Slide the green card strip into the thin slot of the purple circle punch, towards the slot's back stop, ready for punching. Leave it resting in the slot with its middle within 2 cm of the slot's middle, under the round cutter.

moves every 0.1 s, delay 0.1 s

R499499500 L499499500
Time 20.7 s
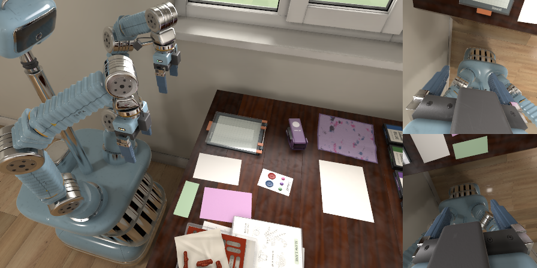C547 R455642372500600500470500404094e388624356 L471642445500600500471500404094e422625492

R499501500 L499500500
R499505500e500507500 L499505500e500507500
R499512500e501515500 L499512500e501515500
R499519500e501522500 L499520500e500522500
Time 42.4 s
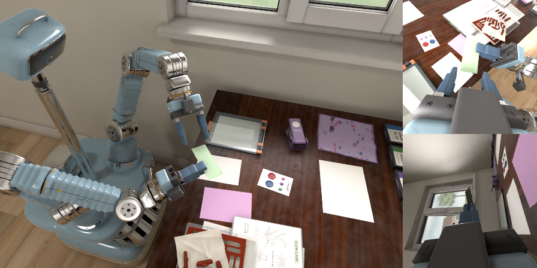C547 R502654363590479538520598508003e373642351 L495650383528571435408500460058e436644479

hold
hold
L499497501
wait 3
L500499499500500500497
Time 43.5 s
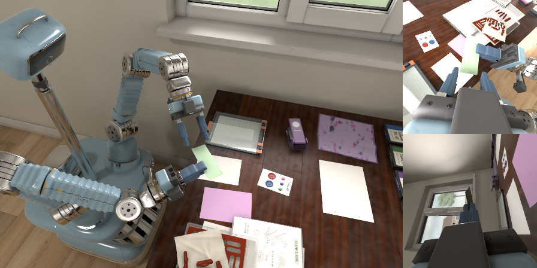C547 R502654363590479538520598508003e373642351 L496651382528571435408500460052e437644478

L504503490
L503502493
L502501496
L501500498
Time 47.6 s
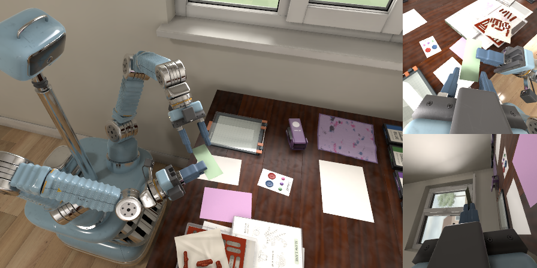C547 R502653363590479538520598508002e373642351 L498652378535570438409509459048e438644475

hold
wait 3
R499499500500500500524
hold
hold
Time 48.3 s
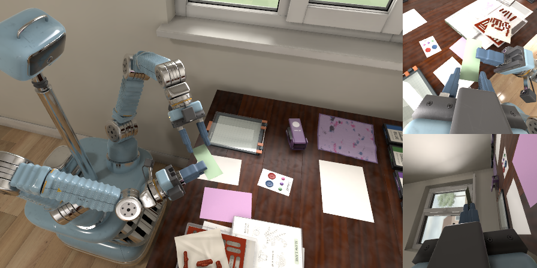C547 R502653363590479538520598508009e373642351 L498652378535571438409509459045e438644475

hold
R497499500
R493500498
R485501494
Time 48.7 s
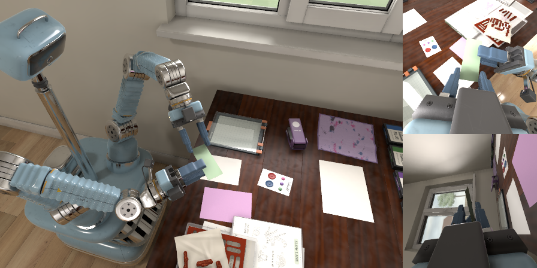C547 R501654363590479538520598508026e373642351 L498652378534571438409509459045e438644475

R477503490
R471503489e486495528 L502499503499499500500
R468502487 L506500507499496500500
R471500488 L513501515499492500500
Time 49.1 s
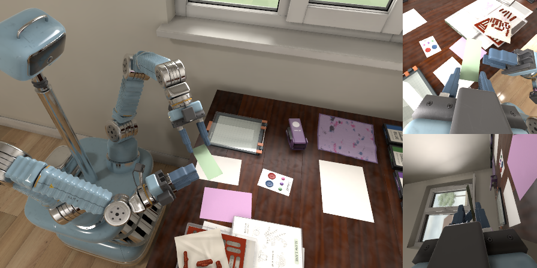C547 R493655360590479538520598508026e368640359 L498652378535570438409509459045e438644475

R477498491 L520503523499487501500
R486497495 L527504530499483501500
L529505533499481501500
L530504535499480501500
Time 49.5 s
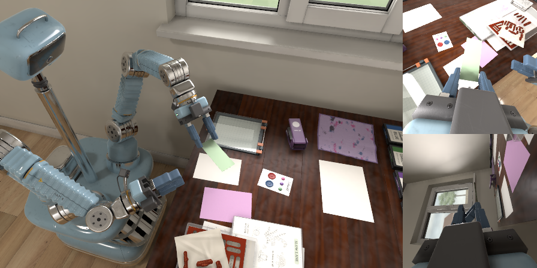C547 R484655356590479538520598508026e364639367 L506654386543570443417507445045e436644478

L530505535499480501500
L530505535499480501500
L530505535499481501500
L530504536498480500500
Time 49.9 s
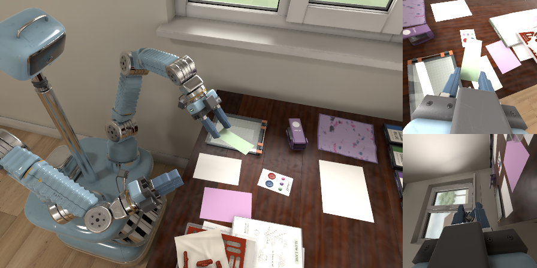C547 R484655356590479538520598508026e364639367 L518657399556570456435505424045e435644481

L530504536498480500500
L529505535499481501500
L530506535499481501500
L530508537499481501500
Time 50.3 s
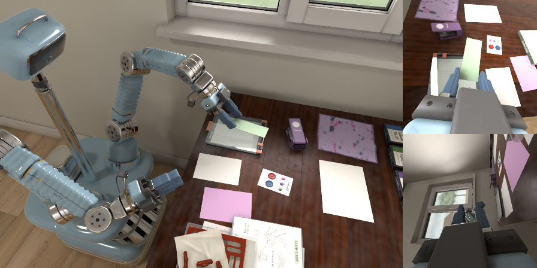C547 R484655356590479538520598508026e364639367 L532659415566570473460502408045e437644481

L531511539499482501500
L533515540499483501500
L535516540499484500500
L537516535499486500500e521510498
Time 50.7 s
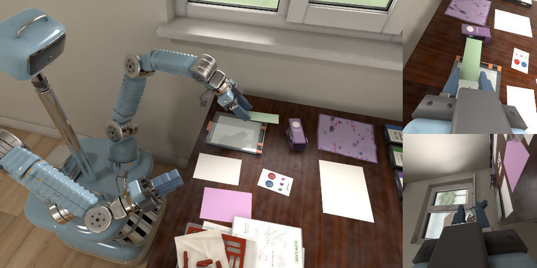C547 R484655356590479538520598508026e364639368 L544664428569571486481500402045e441646480

L539516527499489500500
L538514514500493500500
L533511501
L527509492
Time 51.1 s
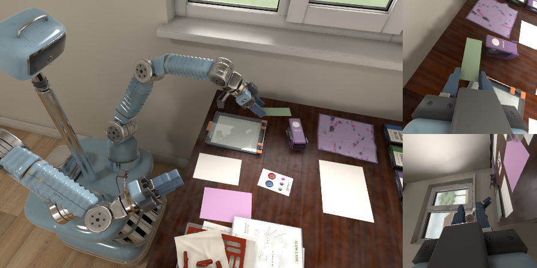C547 R484655356590479538519598508026e364639368 L560671439570571497497499400045e451650477

L521507488
L515506488
L509503490
L505501494
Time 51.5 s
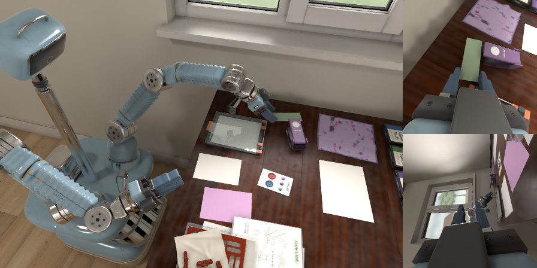C547 R484655356590479538519598508026e364639368 L569675435570571497497499400045e459656471

hold
hold
hold
L501500500
L503502499
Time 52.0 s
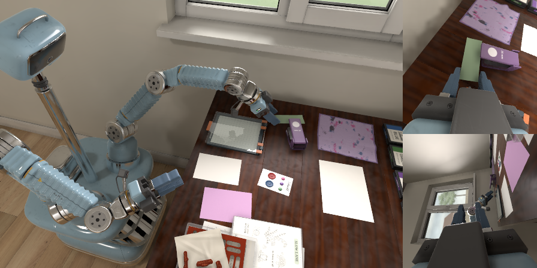C547 R484655356590479538520598508026e364639368 L570675433570571497497499400045e460657469

L505504498
L506505498
L506506498
L506506499
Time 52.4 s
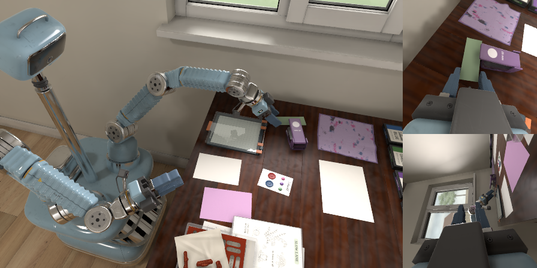C547 R484655356590479538520598508026e364639368 L572677433570571497497499400045e462658468

L504503499
L502501500
hold
L499499500
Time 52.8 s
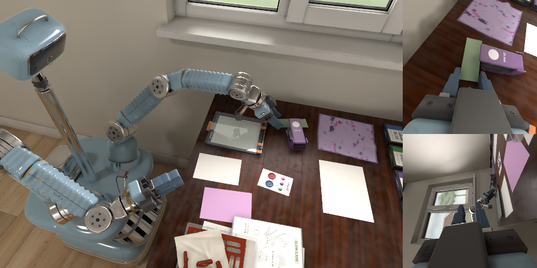C547 R484655356590479538520598508026e364639368 L574679432570571497497499400045e464660467

hold
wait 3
L499499500
L499499499
L499499498
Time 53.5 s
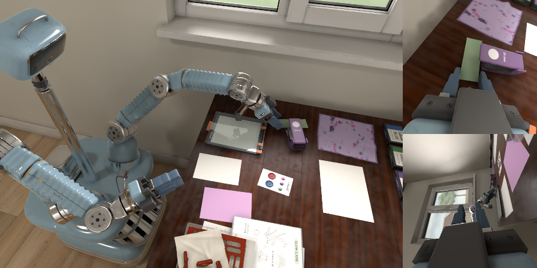C547 R484655356590479538520598508026e364639368 L574680432570571497497499400045e464660467

L499498497
L499499496
L499499495
L499499494
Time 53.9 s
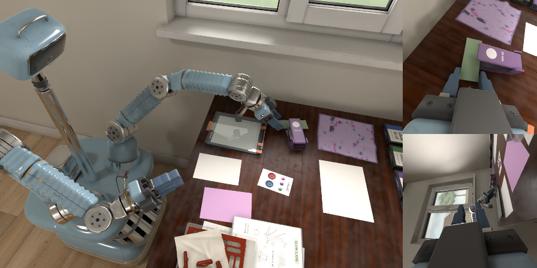C547 R484655356590479538520598508026e364639368 L574680431570571497497499400045e464660467

L499498495
L499498496
L499498498499500499500
hold
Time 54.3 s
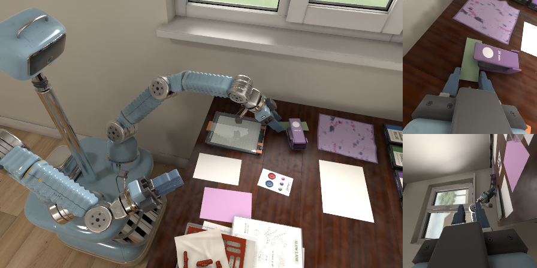C547 R484655356590479538520598508026e364639368 L574680429570571497497499400045e464660465

hold
hold
L499498499
L499498497
L499498493
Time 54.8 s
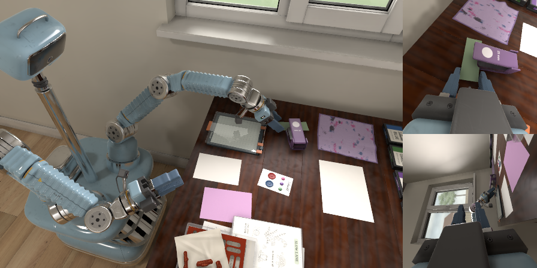C547 R484655356590479538520598508026e364639368 L574680428571570497497498400045e464660466

L499498491501500500500
L499498490
L499499489
L499499488
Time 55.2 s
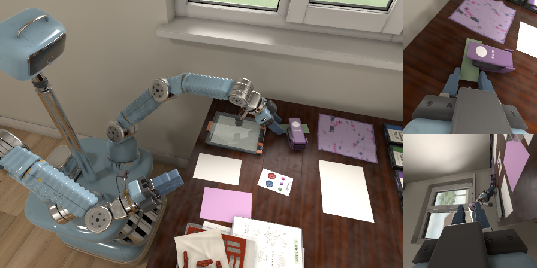C547 R484655356590479538520598508026e364639368 L574680425571571497497499400045e464661463

L499498488
L499498490
L499499491
L499498494
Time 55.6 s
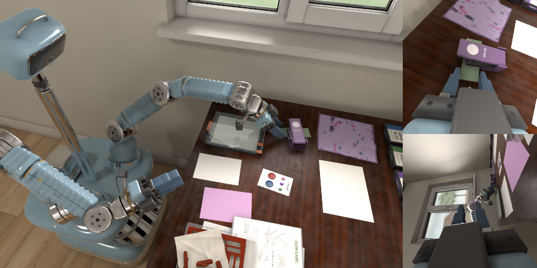C547 R484655356590479538520598508026e364639368 L574680420571571497497499400045e465662459

L500498496
hold
hold
L499498500
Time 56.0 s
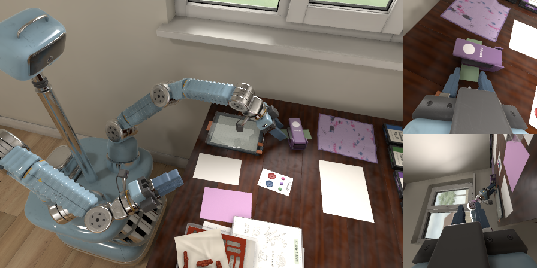C547 R484655356590479538520598508026e364639368 L574680418571571497497499400045e466663458

hold
hold
L499499501500500500509
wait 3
L498497500
L496496500
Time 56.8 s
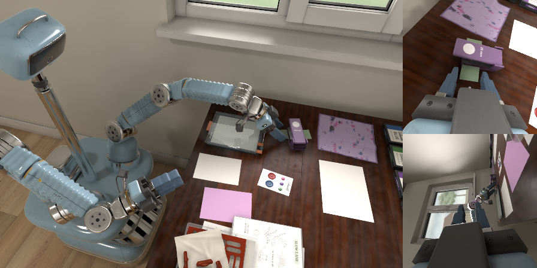C547 R484655356590479538520598508026e364639368 L574680418571571497497499400054e466663458

L492494501
L488491502
L482487503
L477483504
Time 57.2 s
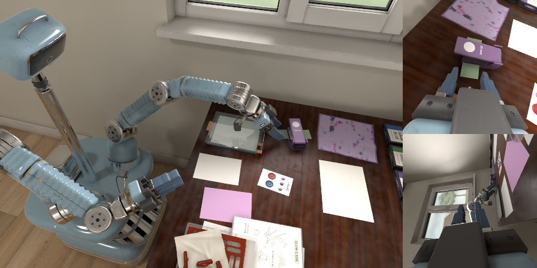C547 R484655356590479538520598508026e364639368 L571678419571571497497499400054e464661459

L472479505
L469476506
L468476507
L468476507
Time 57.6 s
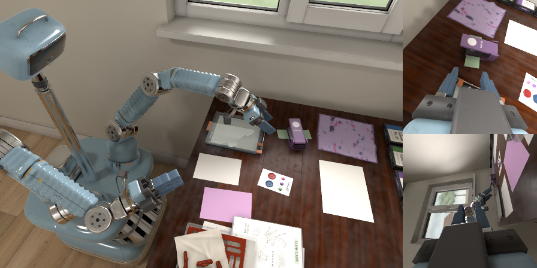C547 R484655356590479538520598508026e364639367 L561671421571570497497499400054e456654465

L473479506
L480484504
R499499500 L489491503
hold
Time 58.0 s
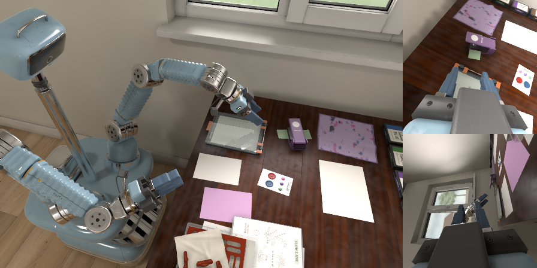C547 R484655356590479538520598508026e364639367 L550663423571570497497499400054e448649469

hold
L499498501
hold
hold
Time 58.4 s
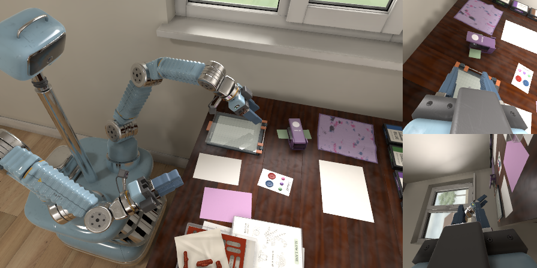C547 R484655356590479538520598508026e364639368 L549662423571571497497499400054e448649470

hold
hold
hold
hold
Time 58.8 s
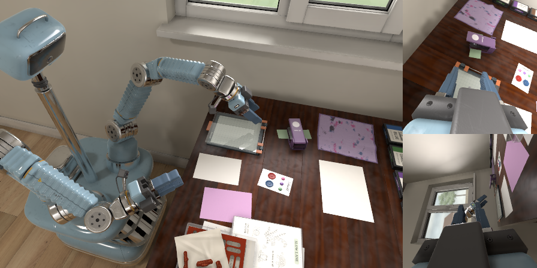C547 R484655356590479538520598508026e364639368 L549662424571571497497499400054e447648470

done
